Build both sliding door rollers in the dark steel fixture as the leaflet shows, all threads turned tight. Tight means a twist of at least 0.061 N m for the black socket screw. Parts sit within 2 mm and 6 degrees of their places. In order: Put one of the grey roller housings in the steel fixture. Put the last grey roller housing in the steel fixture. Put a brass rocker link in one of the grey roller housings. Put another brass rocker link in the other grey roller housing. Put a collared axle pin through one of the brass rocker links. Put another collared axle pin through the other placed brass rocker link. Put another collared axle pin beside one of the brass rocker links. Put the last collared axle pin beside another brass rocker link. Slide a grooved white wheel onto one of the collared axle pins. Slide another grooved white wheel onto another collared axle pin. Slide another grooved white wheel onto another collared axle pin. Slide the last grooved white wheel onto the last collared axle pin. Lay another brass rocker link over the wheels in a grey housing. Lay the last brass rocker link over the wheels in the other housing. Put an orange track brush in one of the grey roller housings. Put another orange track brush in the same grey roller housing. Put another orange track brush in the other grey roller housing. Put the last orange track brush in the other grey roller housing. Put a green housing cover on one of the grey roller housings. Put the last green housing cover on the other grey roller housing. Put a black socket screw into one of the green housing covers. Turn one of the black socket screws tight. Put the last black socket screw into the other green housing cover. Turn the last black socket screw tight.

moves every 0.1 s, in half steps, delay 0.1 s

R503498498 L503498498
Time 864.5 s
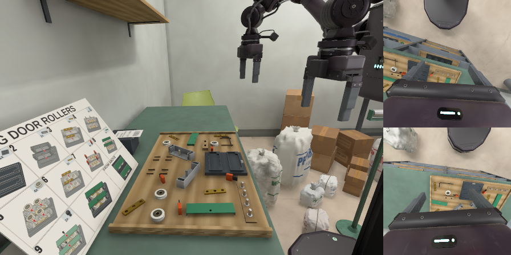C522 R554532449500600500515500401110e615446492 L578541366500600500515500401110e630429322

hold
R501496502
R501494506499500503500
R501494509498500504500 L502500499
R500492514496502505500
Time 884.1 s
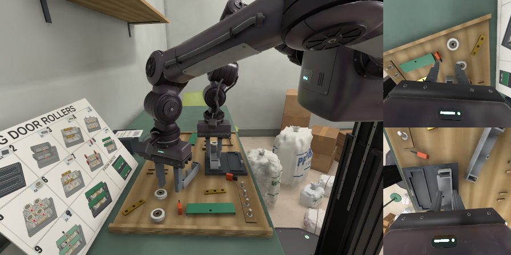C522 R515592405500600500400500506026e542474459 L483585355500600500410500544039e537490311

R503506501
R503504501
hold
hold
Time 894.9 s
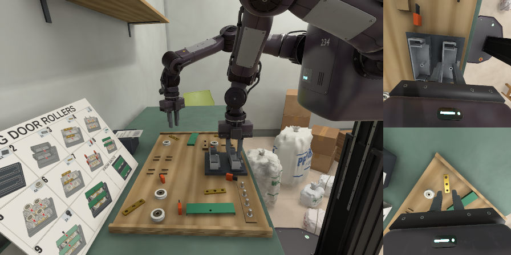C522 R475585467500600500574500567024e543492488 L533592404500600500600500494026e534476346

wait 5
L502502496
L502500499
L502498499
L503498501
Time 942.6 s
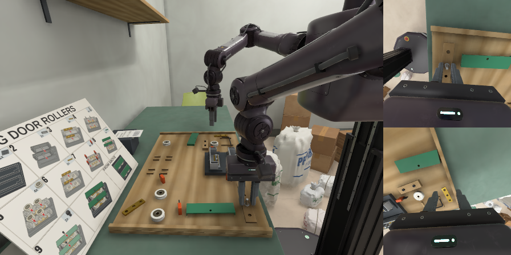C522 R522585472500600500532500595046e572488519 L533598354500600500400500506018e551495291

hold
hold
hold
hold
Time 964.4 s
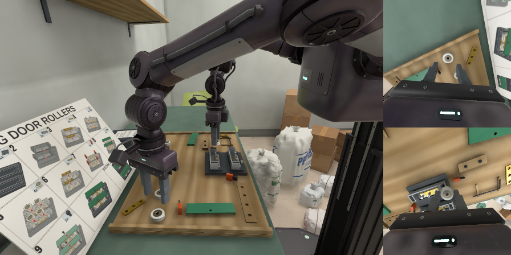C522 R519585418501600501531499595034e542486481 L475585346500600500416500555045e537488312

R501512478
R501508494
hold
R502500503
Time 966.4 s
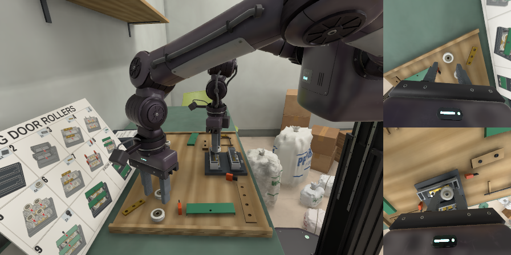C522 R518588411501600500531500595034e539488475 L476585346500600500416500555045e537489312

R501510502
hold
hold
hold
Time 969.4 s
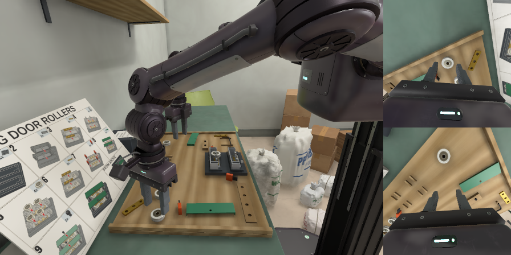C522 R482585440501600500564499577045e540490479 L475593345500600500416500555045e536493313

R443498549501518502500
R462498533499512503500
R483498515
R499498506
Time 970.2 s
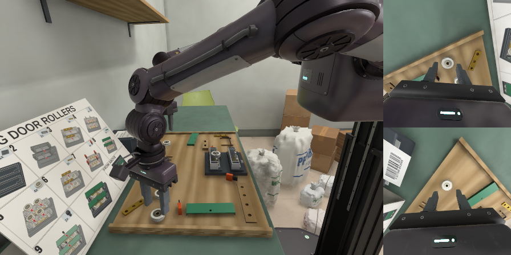C522 R467585451500600500575500567045e537494472 L475593345500600500416500555045e536493313

L503498501
hold
R506498501
L504498502
L504496502
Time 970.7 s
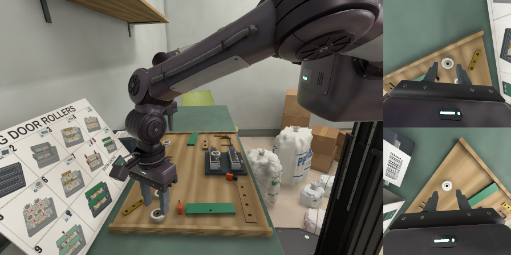C522 R467585451500600500575500567045e537494472 L475593345500600500416500555045e536493313

L504496502
hold
hold
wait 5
L501512502
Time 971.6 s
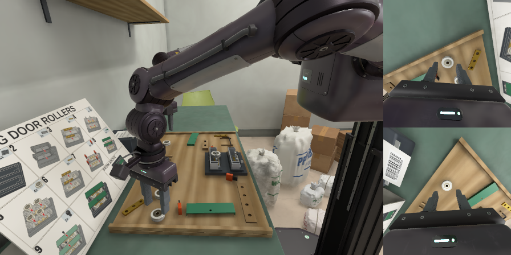C522 R467585451500600500575500567045e537494472 L475593346500600500416500555045e536493313

L502524503
L504526502
L503522501
L503512501
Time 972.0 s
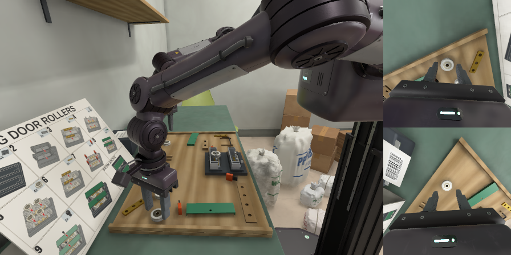C522 R467585451500600500575500567045e537494472 L475598346500600500416500555045e535495314

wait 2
L503498501500500500460
L503498501500500500460
L503498501500500500460
hold
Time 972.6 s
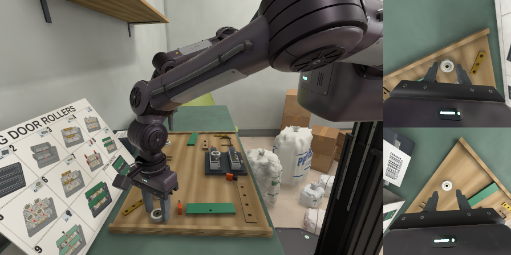C522 R467585451500600500575500567045e537494472 L475599346500600500417500555045e535496314

L502498499500500500462
hold
hold
hold
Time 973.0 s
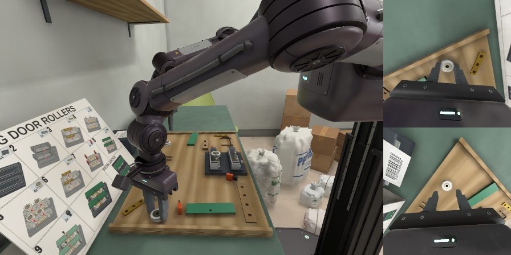C522 R467585451500600500575500567045e537494472 L474599346500600500417500555034e535496314

L504480500
L506460501
L512440511
L520430525
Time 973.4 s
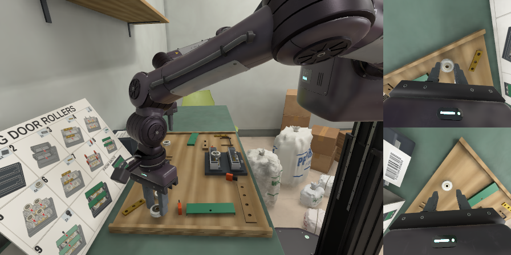C522 R467585451500600500575500567045e537494472 L475593346500600500416500555034e535494313

L540450548
L558480567
L565496575
L564498576
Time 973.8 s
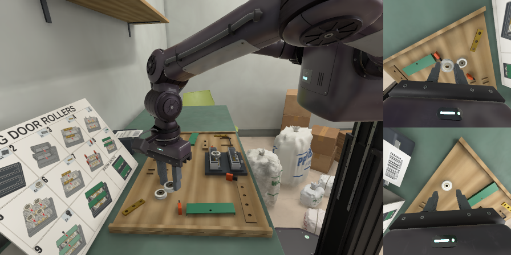C522 R467585451500600500575500567045e537494472 L484584358500600500416500555034e537489312

L564500576
L564500576
L565500578
L565498578e485502540
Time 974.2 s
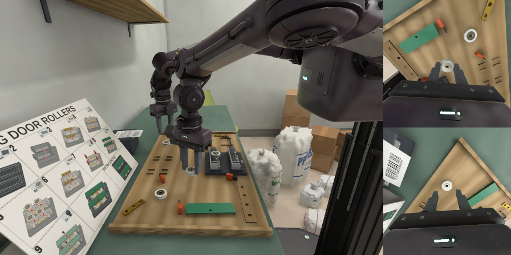C522 R467585451500600500575500567045e537494472 L498585375500600500416500555034e535489315

L564498576e486494546
L563498574e488482557
L559498569e490484556
L551500560
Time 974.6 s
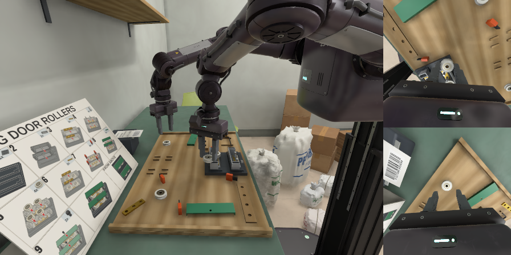C522 R467585451500600500575500567045e537494472 L512584392500600499417500555034e532487326

L533508538
L517514516
L507510503
hold
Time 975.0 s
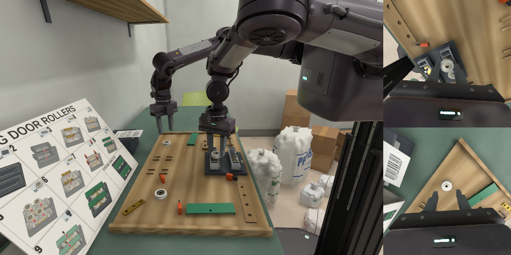C522 R467585451500600500575500567045e537494472 L518587400500600500417501555034e531488333

L502498499
hold
hold
hold
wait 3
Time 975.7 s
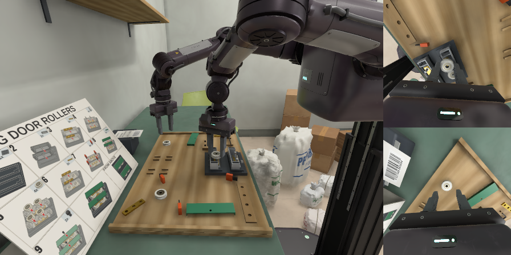C522 R467585451500600500575500567045e537494472 L518587400500600500417500555034e531488333

L504506500
L504514500
L503514501
L503510501
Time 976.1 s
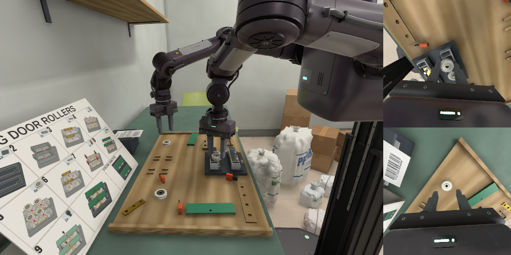C522 R467585451500600500575500567045e537494472 L518589400500600500416500555034e530489333

hold
hold
hold
hold
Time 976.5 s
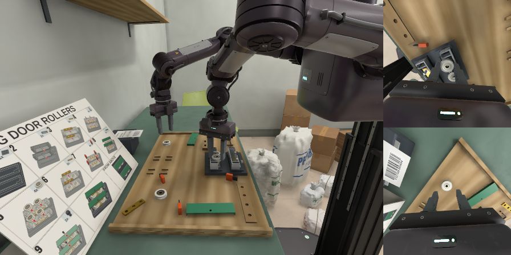C522 R467585451500600500575500567045e537494472 L518590400500600500417500555034e530490334

hold
L502500499500500500510
L502500499500500500506
hold
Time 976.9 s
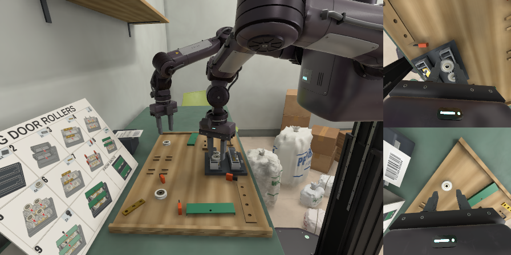C522 R467585451500600500575500567045e537494472 L518590400500600500417500555034e530490334

hold
hold
hold
hold
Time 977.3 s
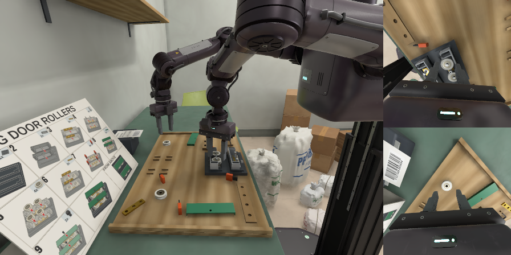C522 R467585451500600500575500567045e537494472 L518590400500600500417500555040e530490334

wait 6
L500482496
L494466490500500500505
L468472471
L439488451
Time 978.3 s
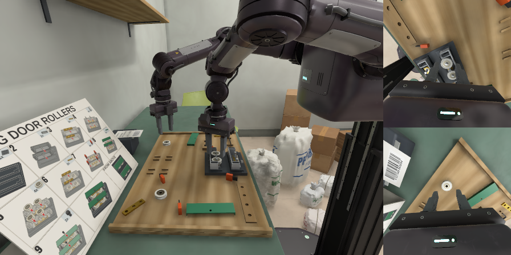C522 R467585451500600500575500567045e537494472 L516586398500600500417500555040e531488332

L424498441e506494472
L420500436e506494480
L420498436
L423498440
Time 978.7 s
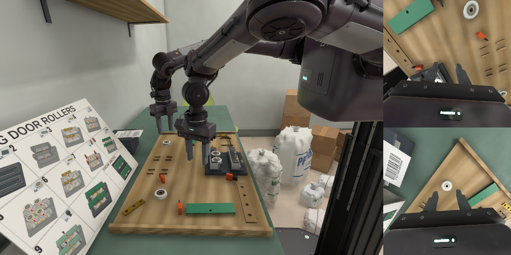C522 R467585451500600500575500567045e537494472 L499585385501600500417501555045e532487326

L423498440
L424500439
L431502446
L443508453
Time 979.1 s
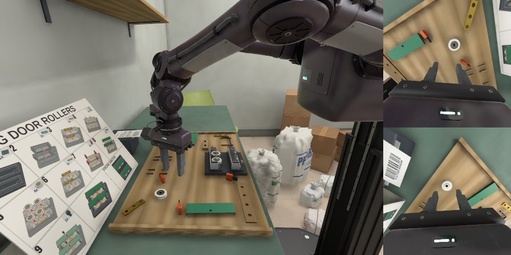C522 R467585451500600500575500567045e537494472 L481585371501600500417501555045e533488324

L464516468
L483524484
L494528494
L499526498
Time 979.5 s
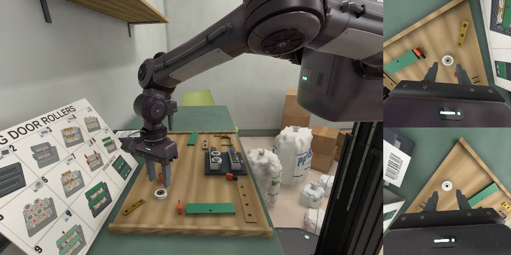C522 R467585451500600500575500567045e537494472 L474590365501600500417501555045e531491326

L502514499
hold
hold
hold
hold
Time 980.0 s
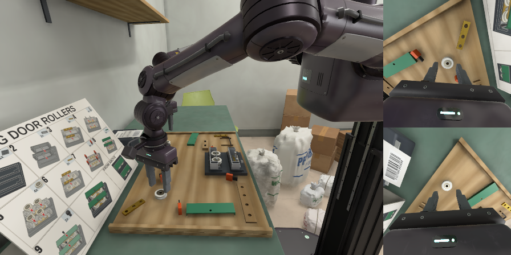C522 R467585451500600500575500567045e537494472 L473593365500600500417501555045e531493326

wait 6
L503510501
L504524502
L503526501
L503522501
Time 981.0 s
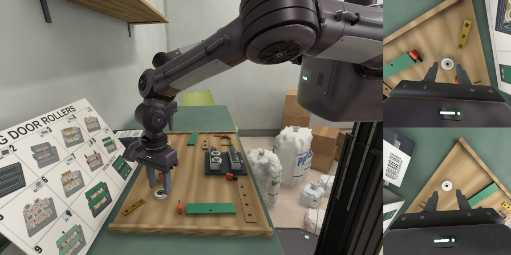C522 R467585451500600500575500567045e537494472 L474596366500600500417501555045e531495327

L503512501
hold
hold
L503498498501500502460
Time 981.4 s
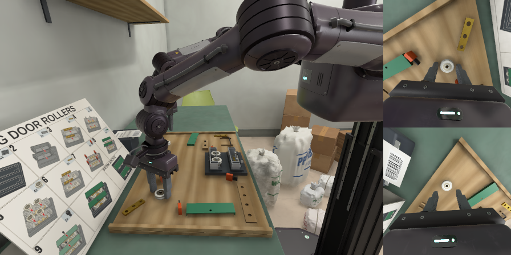C522 R467585451500600500575500567045e537494472 L473599366500600500417501555045e530497328

L503498498501500502460
L503498501500500500460
Le496500517
L503498501500500500466
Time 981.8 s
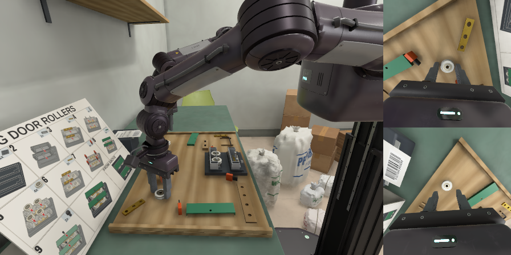C522 R467585451500600500575500567045e537494472 L474599366500600500417500555034e530497327

hold
hold
hold
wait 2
L502480499
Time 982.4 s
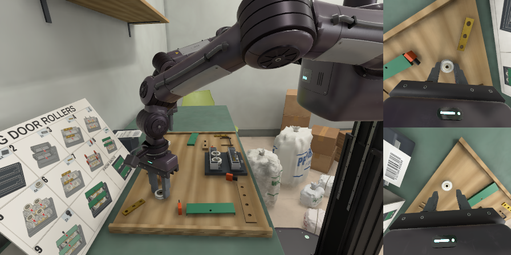C522 R467585451500600500575500567045e537494472 L473599366500600500417500555034e530496327

L504460500
L516440507
L533430515
L558452530
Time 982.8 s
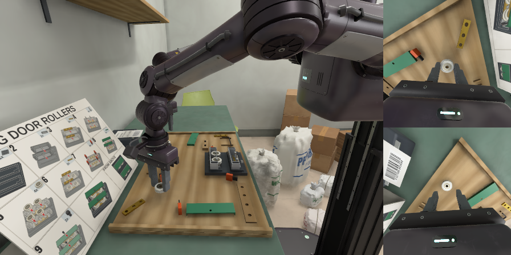C522 R467585451500600500575500567045e537494472 L475591366500600500416500555034e531491325

L582482541e509482488
L591498545
L591498547
L590500546
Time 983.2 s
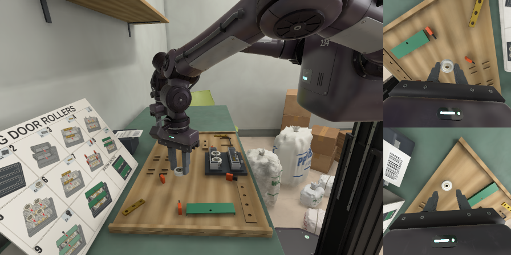C522 R467585451500600500575500567045e537494472 L490585374499600500417499555034e534486321

L590500546
L591500547
L592498546e493500523
L591498545e493496530
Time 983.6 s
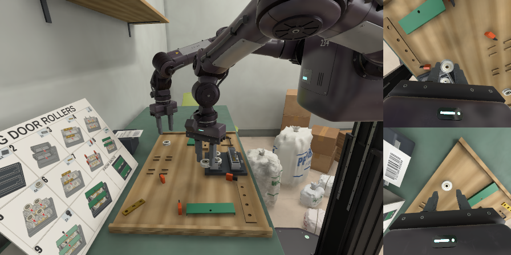C522 R467585451500600500575500567045e537494472 L510585385499600500417500555034e534487321

L587498545
L582500541
L572500536
L547508523
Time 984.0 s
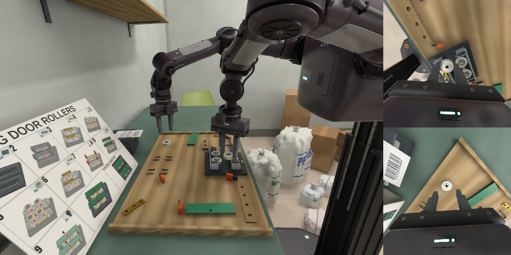C522 R467585451500600500575500567045e537494472 L529585395500600500416500555034e532487327

L523514511
L509510504
hold
hold
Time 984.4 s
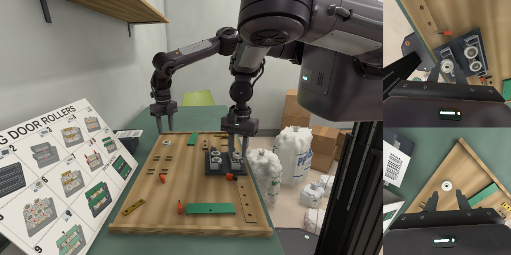C522 R467585451500600500575500567045e537494472 L535587399500600500417500555034e531488331

hold
L502500499
hold
hold
L502498499
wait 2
L502504499
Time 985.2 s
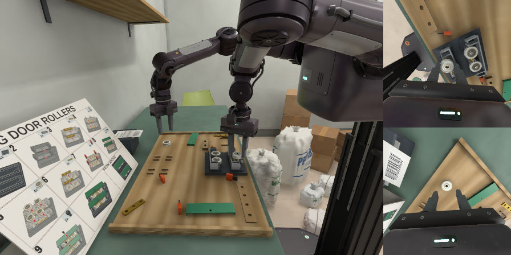C522 R467585451500600500575500567045e537494472 L535587398500600500417500555034e531489331

L502512499
L502514499
L502510499
L502504499
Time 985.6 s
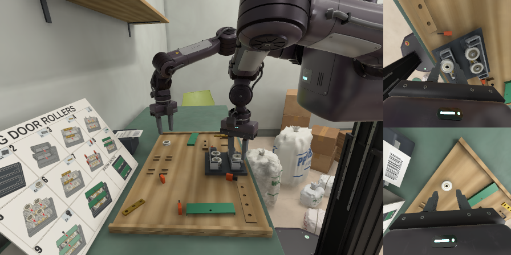C522 R467585451500600500575500567045e537494472 L535590398500600500417500555034e531490332

hold
L502500499
hold
L502498499500500500510
L502498499500500500506
hold
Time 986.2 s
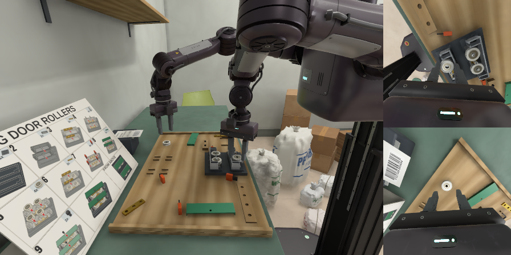C522 R467585451500600500575500567045e537494472 L535590398500600500417500555034e530490332

hold
hold
hold
hold
